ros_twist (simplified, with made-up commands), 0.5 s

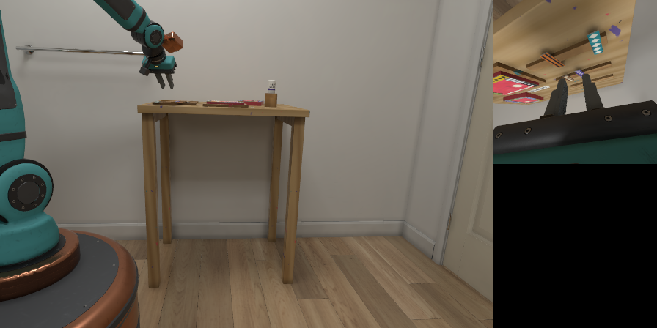R 696 -47 878, 68 7 -73, -12 99 -1, 25. Camera -444 -681 869, 94 25 -23, 26 -96 3

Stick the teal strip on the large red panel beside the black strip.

twist: {linear: {x: -0.017, y: 0.044, z: 0.002}, angular: {x: -0.01, y: 0.02, z: 0.22}}
gripper: {position: 0.025}
